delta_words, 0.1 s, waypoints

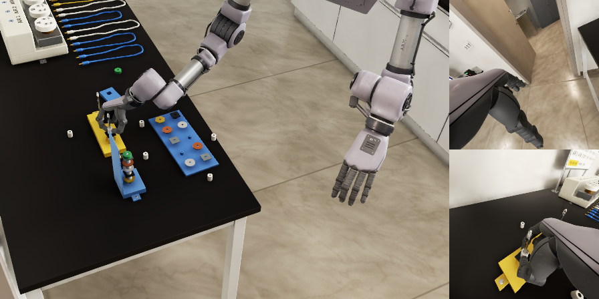R -298 1224 1300, -18 90 -40, -84 7 54, 3, tips 15 33 108, 22 57 109, 5 45 65, -12 42 58, -28 39 52. L 349 969 897, 0 100 0, 55 0 84, 96, tips 15 12 123, 26 -105 124, 5 -106 125, -16 -106 122, -40 -102 103. Base. Camera 1285, 4 70 71, 100 -5 0

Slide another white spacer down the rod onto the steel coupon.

R left 1 down 2 tipaway 0 close 1t500500500i500500500m500500500r500500500l500499501 L right 0 B501500500
